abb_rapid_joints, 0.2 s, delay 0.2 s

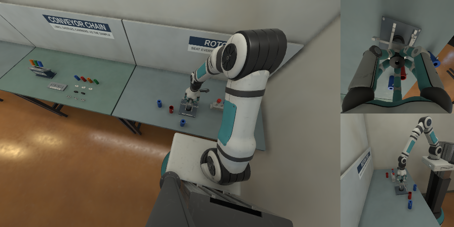R joints -20 33 116 0 30 -122, 500 159 960, 0 0 -100, -79 61 0, 31, tips 0 -23 146, 22 -8 146, 14 19 146, -13 19 147, -23 -7 146. Torso joints 799. Base. Camera 2 203 1723, 41 10 -90, 24 -97 0
MoveAbsJ [-19.8,33.1,116.3,0.0,30.2,-122.3], vmax, fine, tool0;
g_MoveTo 30.5;
Set_thumb [0.0,-23.1,146.3];
Set_index [21.9,-7.9,146.1];
Set_middle [14.0,18.8,146.1];
Set_ring [-13.1,19.3,146.6];
Set_little [-23.1,-6.7,146.2];
Set_torso [799.3];
Set_base [0.0,0.0,0.0];

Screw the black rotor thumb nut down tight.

MoveAbsJ [-19.7,33.1,116.5,0.3,30.1,-74.4], vmax, fine, tool0;
g_MoveTo 14.8;
Set_thumb [0.0,-10.6,140.6];
Set_index [6.1,-2.1,137.5];
Set_middle [3.6,4.7,137.5];
Set_ring [-2.5,3.2,136.4];
Set_little [-5.9,-2.0,137.7];
Set_base [0.0,-0.1,0.0];
